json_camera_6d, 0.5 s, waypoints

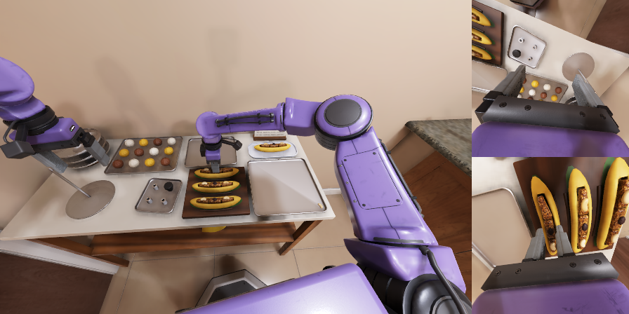R -81 39 645, -1 67 75, 6 75 -66, 24. L -407 16 423, 0 67 74, -98 16 -15, 94. Base. Camera 591, 0 -67 -74
{"right": {"position": [-0.081, 0.039, 0.645], "rotation": [0.998, -0.037, 0.044, 0.057, 0.746, -0.664], "gripper": 0.024}, "left": {"position": [-0.407, 0.016, 0.423], "rotation": [0.220, 0.726, -0.651, -0.975, 0.164, -0.147], "gripper": 0.094}, "base": [0.000, 0.000, 0.000]}

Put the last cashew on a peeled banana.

{"right": {"position": [0.102, 0.077, 0.599], "rotation": [0.998, -0.041, 0.046, 0.061, 0.744, -0.665], "gripper": 0.026}, "left": {"position": [-0.407, 0.016, 0.422], "rotation": [0.220, 0.727, -0.651, -0.975, 0.164, -0.147], "gripper": 0.094}, "base": [0.000, 0.000, 0.000]}
